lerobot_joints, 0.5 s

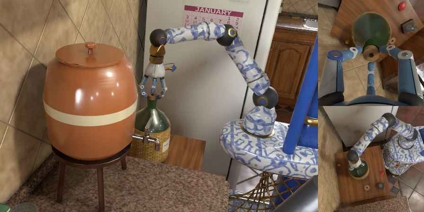R joints 19 38 58 74 -32 82 -60, 561 139 336, 3 2 -100, -11 99 1, 48, tips 0 -32 146, 28 16 145, -27 16 146. Torso joints 455. Base. Camera 343 1416 959, 13 -88 -47, -98 -18 8
{"j1.pos": 18.7, "j2.pos": 38.1, "j3.pos": 58.1, "j4.pos": 74.2, "j5.pos": -31.9, "j6.pos": 82.4, "j7.pos": -59.8, "grip.pos": 34, "thumb_x.pos": 0.0, "thumb_y.pos": -32.2, "thumb_z.pos": 145.7, "index_x.pos": 27.8, "index_y.pos": 15.8, "index_z.pos": 145.4, "middle_x.pos": -27.3, "middle_y.pos": 15.6, "middle_z.pos": 145.9, "t1.pos": 455.0, "forward.pos": 0.0, "left.pos": 0.0, "turn_left.pos": 0.0}

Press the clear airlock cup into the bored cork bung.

{"j1.pos": 18.4, "j2.pos": 37.8, "j3.pos": 58.1, "j4.pos": 73.1, "j5.pos": -31.6, "j6.pos": 83.6, "j7.pos": -60.1, "grip.pos": 41, "thumb_x.pos": 0.0, "thumb_y.pos": -36.4, "thumb_z.pos": 146.0, "index_x.pos": 32.1, "index_y.pos": 17.9, "index_z.pos": 145.8, "middle_x.pos": -32.2, "middle_y.pos": 18.3, "middle_z.pos": 146.2, "t1.pos": 454.9, "forward.pos": 0.0, "left.pos": -0.2, "turn_left.pos": 0.0}
